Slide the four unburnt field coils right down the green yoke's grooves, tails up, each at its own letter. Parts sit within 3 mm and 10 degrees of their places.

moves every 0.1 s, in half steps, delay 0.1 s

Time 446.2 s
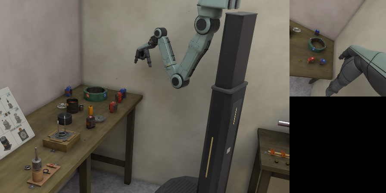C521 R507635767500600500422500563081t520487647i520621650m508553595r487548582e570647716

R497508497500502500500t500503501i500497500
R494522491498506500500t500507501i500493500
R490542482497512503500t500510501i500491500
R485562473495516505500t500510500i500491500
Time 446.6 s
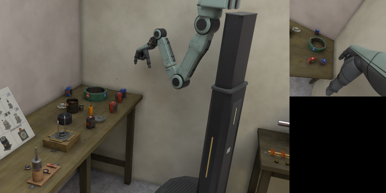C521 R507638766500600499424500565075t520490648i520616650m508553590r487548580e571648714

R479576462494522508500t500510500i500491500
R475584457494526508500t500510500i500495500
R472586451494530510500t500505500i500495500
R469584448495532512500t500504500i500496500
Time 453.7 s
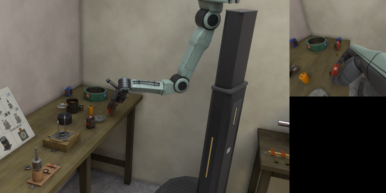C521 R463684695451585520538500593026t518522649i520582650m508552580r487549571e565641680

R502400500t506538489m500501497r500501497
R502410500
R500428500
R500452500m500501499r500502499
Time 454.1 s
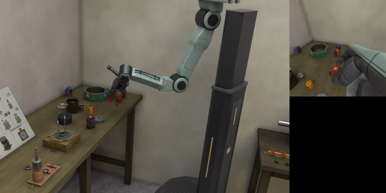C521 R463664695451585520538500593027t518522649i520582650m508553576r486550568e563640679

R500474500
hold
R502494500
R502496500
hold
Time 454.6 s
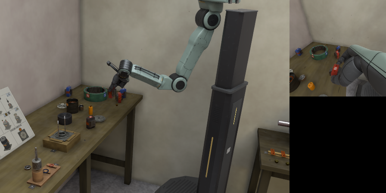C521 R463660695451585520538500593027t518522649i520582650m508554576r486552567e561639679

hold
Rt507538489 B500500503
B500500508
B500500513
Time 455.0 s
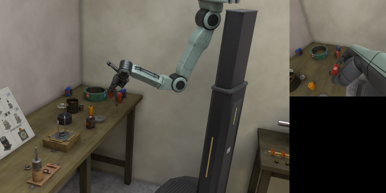C521 R463660695451585520537500593027t519522649i520582650m508554576r486552567e561639678

B500500519
B500500524
B500500529
R502496498 B500500533
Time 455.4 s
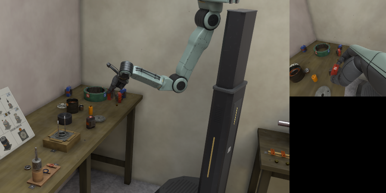C521 R462660685450585517531500595027t520522649i520582650m508554576r486552567e561639676

B500500538
B500500543
B500500547
R502496500500498500500 B500500550
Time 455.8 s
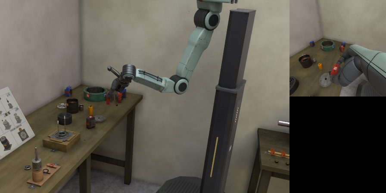C521 R462660666448585511520500598027t520522649i520582650m508554576r486552567e562639670

B500500554
R502496500 B500500557
B500500560
R502496498 B500500563
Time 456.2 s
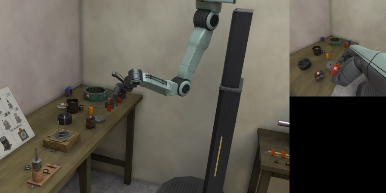C521 R466660641447585501502500600027t520522649i520582650m508554576r486552567e564639661

B500500565
B500500566
B500500567
B500500569
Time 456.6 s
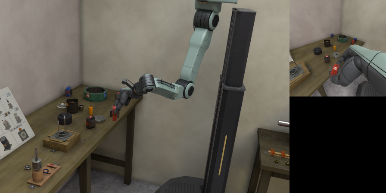C521 R476660612448585491482500598027t520522649i520582650m508554576r486552567e568639652

B500500569
B500500569
B500500569
B500500568
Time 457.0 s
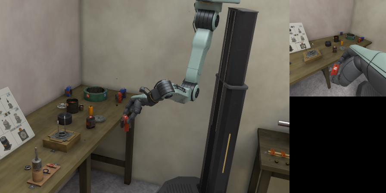C521 R493660585451585480461500592027t520522649i520582650m508554576r486552567e574639643

B500500567
B500500565
B500500563
B500500561
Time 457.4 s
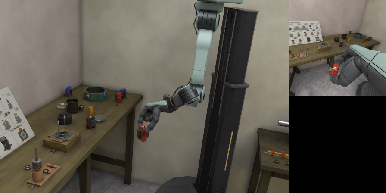C521 R515660562456585470443500582027t520522649i520582650m508554576r486552567e582639636

B500500558
B500500555
B500500551
R500496503 B500500548
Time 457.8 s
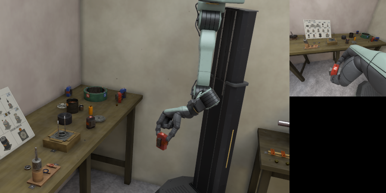C521 R537660547462585463430500571027t520522649i520582650m508554576r486552567e590639631

B500500543
B500500539
B500500534
B500500530
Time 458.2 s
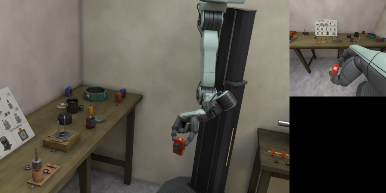C521 R554660538467585458421500561027t520522649i520582650m508554576r486552567e596639629

R499496503 B500500525
B500500520
B500500514
R499496503 B500500509
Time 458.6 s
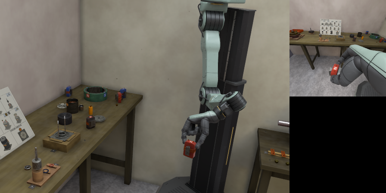C521 R564660535470585456417500555027t520522649i520582650m508554576r486552567e600639628

hold
B504500497
B510500488
B518500478
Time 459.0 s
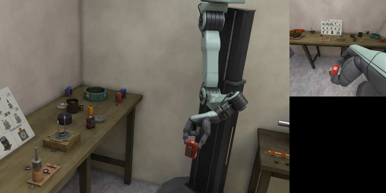C521 R564659534470585456416500555027t520522649i520582650m508554576r486552567e601639627

R493498499499502498500 B526499469
B534499461
B540498456
B545498450
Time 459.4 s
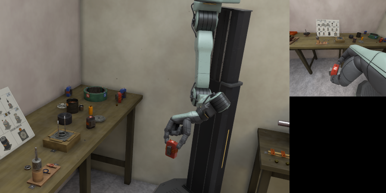C521 R539660532466585459423500564027t520522649i520582650m508554576r486552567e587639622

B550498445
B553497441
B556497436
B557496436
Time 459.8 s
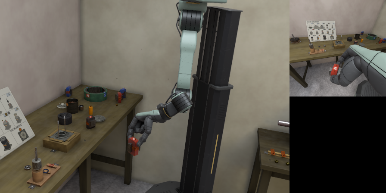C521 R496660534459585466436500577027t520522649i520582650m508554576r486552567e561639614

R498496504 B557496437
B556497439
B554497442
B550497443
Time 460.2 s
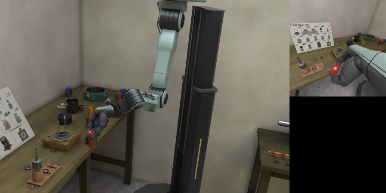C521 R449660546454585474451500587027t520522649i520582650m508554576r486552567e528639612

B546497448
B541498455
R506494501 B535498463
B528499469
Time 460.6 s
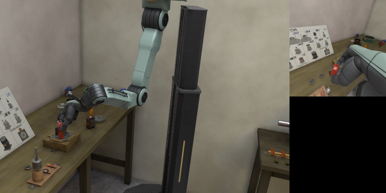C521 R414660561450585482466500594027t520522649i520582650m508554576r486552567e501639614

B521499478
R505494498 B513499486
R505494498
hold
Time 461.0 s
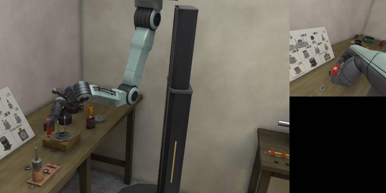C521 R401660568449585485471500596027t520522649i520582650m508554576r486552567e489639617

hold
hold
hold
hold
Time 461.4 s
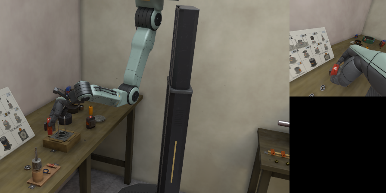C521 R402660568449585485471500596027t520522649i520582650m508554576r486552567e489639617

hold
hold
hold
R502496501
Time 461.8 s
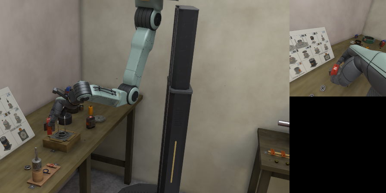C521 R402660568449585485472500596027t520522649i520582650m508554576r486552567e489639617

B500500500 E498500
E486500
E462501
E431502
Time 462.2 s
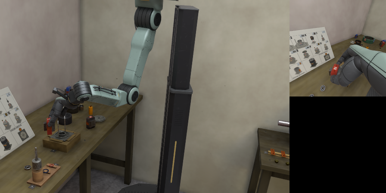C521 R402660568449585485472500596027t520522649i520582650m508554576r486552567e489639617

E400503
E374503
E355504
E345504
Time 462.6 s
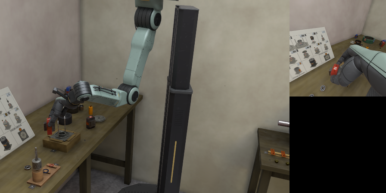C521 R402660568449585485472500596027t520522649i520582650m508554576r486552567e489639617

E344504
E353504
E371504
E397503
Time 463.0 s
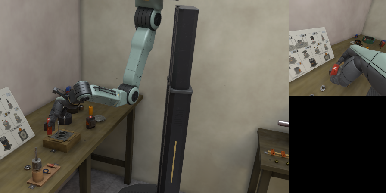C521 R402660568449585485472500596027t520522649i520582650m508554576r486552567e489639617

E429502
hold
hold
hold
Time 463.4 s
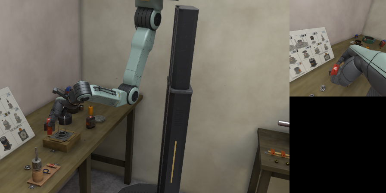C521 R402660568449585485472500596027t520522649i520582650m508554576r486552567e489639617

hold
hold
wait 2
R497484512500498500500
R490472527
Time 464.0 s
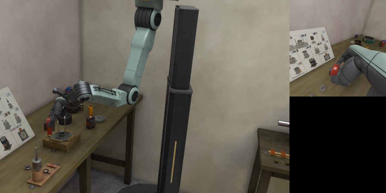C521 R402659568449585485471500596027t520522649i520582650m508554576r486552567e489639617

R480468551500494500500
R471472574500490500500
R467482592499490502500
R466492601499488502500
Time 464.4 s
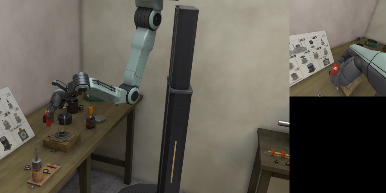C521 R397654581451585482466501594027t520522649i520582650m508554576r486552567e490641623

R470496606500488500500
R472496607501490503500
R473496608501490503500
R478496608502488501500t506539488i506465487
